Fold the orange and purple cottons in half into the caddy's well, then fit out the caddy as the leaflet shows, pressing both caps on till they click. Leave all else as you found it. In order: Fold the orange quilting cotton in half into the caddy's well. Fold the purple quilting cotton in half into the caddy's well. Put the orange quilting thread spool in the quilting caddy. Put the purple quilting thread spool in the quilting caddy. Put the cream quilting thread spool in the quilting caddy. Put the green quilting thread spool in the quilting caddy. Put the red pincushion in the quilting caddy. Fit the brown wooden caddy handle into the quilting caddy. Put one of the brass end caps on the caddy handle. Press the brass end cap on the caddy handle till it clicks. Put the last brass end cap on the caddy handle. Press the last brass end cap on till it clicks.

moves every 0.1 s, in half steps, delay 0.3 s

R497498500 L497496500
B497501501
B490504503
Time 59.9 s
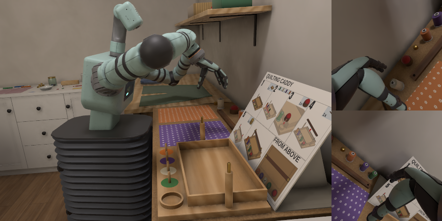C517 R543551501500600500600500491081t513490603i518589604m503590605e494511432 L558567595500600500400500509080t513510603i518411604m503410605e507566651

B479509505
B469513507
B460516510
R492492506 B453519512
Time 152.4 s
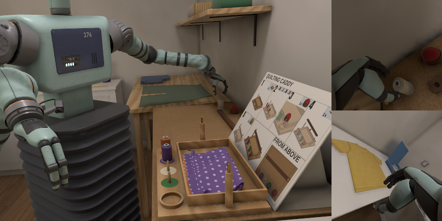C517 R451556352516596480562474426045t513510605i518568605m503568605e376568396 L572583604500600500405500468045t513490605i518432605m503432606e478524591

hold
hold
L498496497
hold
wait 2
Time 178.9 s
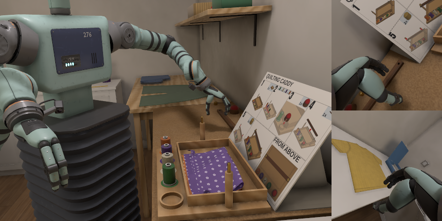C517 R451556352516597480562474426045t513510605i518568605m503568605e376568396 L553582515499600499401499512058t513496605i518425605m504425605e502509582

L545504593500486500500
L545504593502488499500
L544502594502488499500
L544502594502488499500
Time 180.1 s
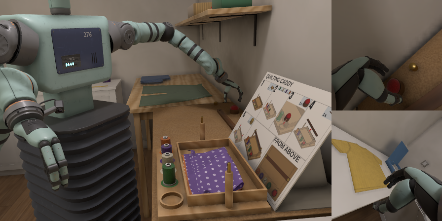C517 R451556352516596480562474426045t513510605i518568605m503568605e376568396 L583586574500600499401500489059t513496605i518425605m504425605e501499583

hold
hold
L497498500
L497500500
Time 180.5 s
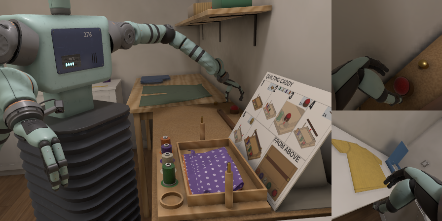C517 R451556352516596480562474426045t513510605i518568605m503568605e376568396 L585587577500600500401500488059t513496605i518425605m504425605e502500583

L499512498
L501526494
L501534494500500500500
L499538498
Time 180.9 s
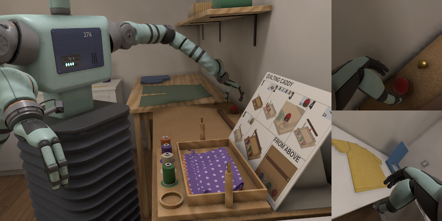C517 R451556352516596480562474426045t513510605i518568605m503568605e376568396 L585588577500600500401500488059t513496605i518425605m504425605e502501583

L497536500500500500500
L497528500
L497514500
hold
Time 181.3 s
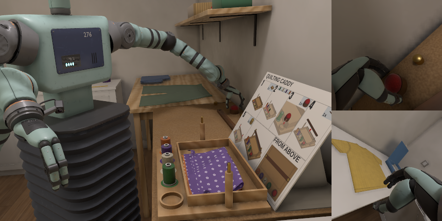C517 R451556352516597480562474426045t513510605i518568605m503568605e376568396 L585596577500600500401500488059t513496605i518425605m504425605e502508582

hold
Lt500499500i500503500m500503500
Lt500497500i500506500m500505500
Lm500505500
Lt500497500i500505500m500505500
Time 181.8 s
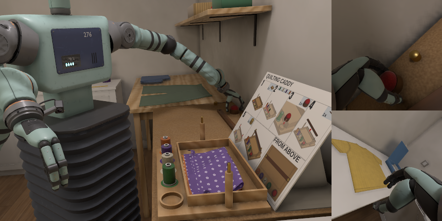C517 R451556352516597480562474426045t513510605i518568605m503568605e376568396 L585600577500600500401500488059t513496605i518425605m504425605e502513581

Lt500497500i500505500m500505500
Lt500497500i500505500m500505500
Lt500497500i500505500m500505500
Lt500497500i500505500m500505500
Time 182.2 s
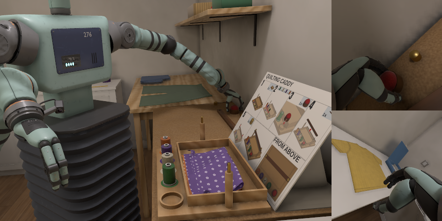C517 R451556352516597480562474426045t513510605i518568605m503568605e376568396 L585600577500600500401500488048t513493605i518432605m504432605e502513581

Lt500501500i501500500m499500500
Lt500495500i500503500m500501500
Lt500488499i500506499m500502499
Lt501484498i499509499m500504499
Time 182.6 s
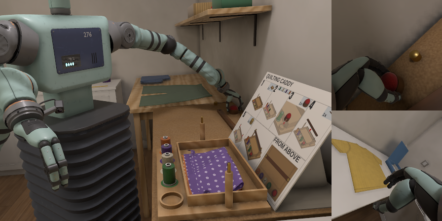C517 R451556352516596480562474426045t513510605i518568605m503568605e376568396 L585600577500600500401500488044t513493605i518435605m504436605e502513581

hold
Lt501484498i499511498m500507499
Li500512498
hold
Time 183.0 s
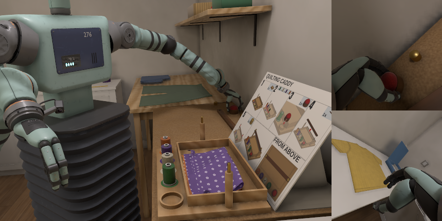C517 R451556352516597480562474426045t513510605i518568605m503568605e376568396 L585600577500600500401500488042t513490605i518435605m503435605e502513581

hold
hold
hold
L498494497
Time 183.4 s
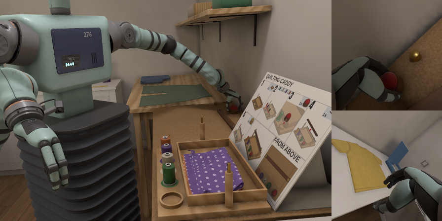C517 R451556352516597480562474426045t513510605i518568605m503568605e376568396 L585600577500600500401500488041t513490605i518436605m503436605e502513581

hold
L496494498
hold
hold
L494480485
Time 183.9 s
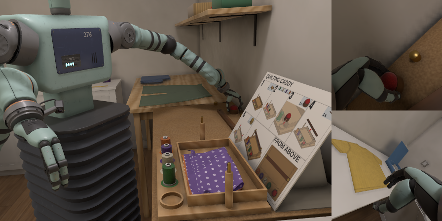C517 R451556352516597480562474426045t513510605i518568605m503568605e376568396 L585600577500600500401500488041t513490605i518436605m503436605e502512581

L490462468500502500500
L479456442500504500500
L472456417500506500500
L466458406500506500500
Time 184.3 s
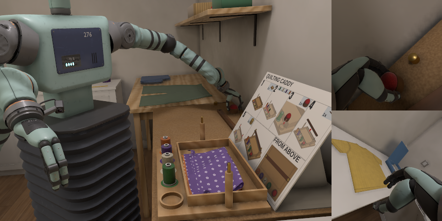C517 R451556352516597480562474426045t513510605i518568605m503568605e376568396 L584596573500600500401500488041t513490605i518436605m503436605e502509582

L466462402498508501500
L465466400498510501500
L463466399500510500500
L462466400500510500500
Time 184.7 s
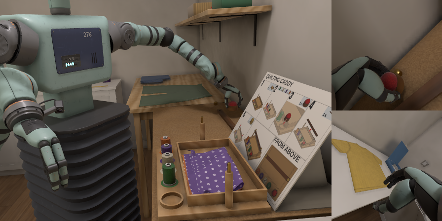C517 R451556352516597480562474426045t513510605i518568605m503568605e376568396 L577588554500600500400500493041t513490605i518436605m503436605e501503584

L462468400498510501500e513504491
L462472400498512501500e517516486
L462474400498512501500e517528483
L460474401498512501500e520536479
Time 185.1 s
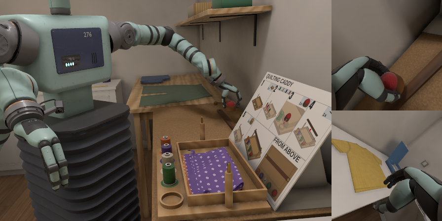C517 R451556352516596480562474426045t513510605i518568605m503568605e376568396 L570582535500600500400500499041t513490605i518436605m503436605e502502583

L459478402500514500500e522542475
L459478399500516500500
L459478399498516501500
L457480400498516501500
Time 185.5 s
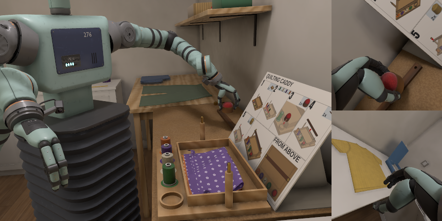C517 R451557352516597480562474426045t513510605i518568605m503568605e376568396 L561577510500600500401500510041t513490605i518436605m503436605e507511577

L456482402500516500500
L456484402500518500500
L456486402498518501500
L453488401498518501500
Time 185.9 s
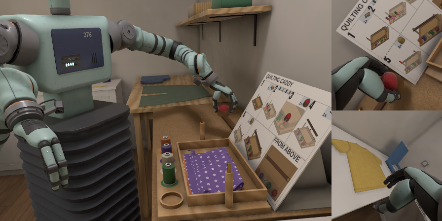C517 R451557352516597480562474426045t513510605i518568605m503568605e376568396 L552573488500600500402500522041t513490605i518436605m503436605e513522566

L451490402500520500500
L452492404500520500500
L452494404498520501500t502484498i499511498
L451496402497522500500
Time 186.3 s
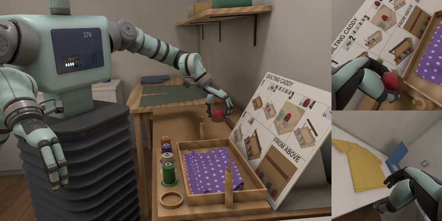C517 R451556352516597480562474426045t513510605i518568605m503568605e376568396 L543571469500600500406499534041t513490605i518436605m503436605e518530554

L450498403499522498500
L449502406500522500500
L449504406498524501500e500510417
L448508407498526501500e497504419
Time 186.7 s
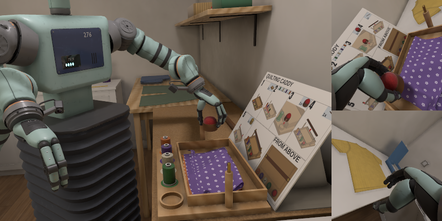C517 R451557352516597480562474426045t513510605i518568605m503568605e376568396 L533571447500600500413500548041t514490605i518436605m503436605e521537535

L448510407498526501500
L446514408498526501500
L445518411497526500500
L445524414497528500500
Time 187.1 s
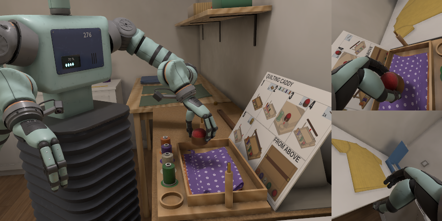C517 R451557352516597480562474426045t513510605i518568605m503568605e376568396 L520573424500600501424499566041t514490605i518436605m503436605e519541511

L446530418498528501500
L446538423498528501500
L450544432497526500500e474496445
L465542454497522500500t500484498i499511498m501506498
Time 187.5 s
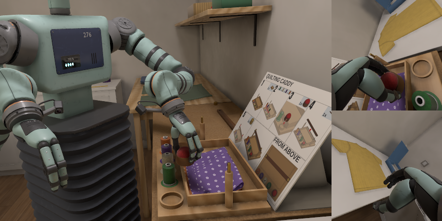C517 R451557352516597480562474426045t513510605i518568605m503568605e376568396 L507579404500600501440499580041t514490605i518436605m503436605e514541494

L480536475498516501500
L493522493498508501500
hold
hold
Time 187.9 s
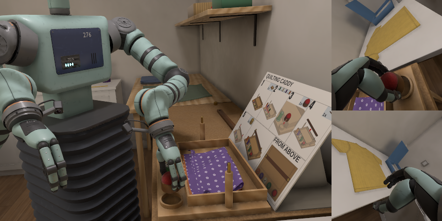C517 R451557352516597480562474426045t513510605i518568605m503568605e376568396 L500587393501600501453499588041t514490605i518436605m503437605e510541486

L500496503498500501500
hold
hold
L502500503
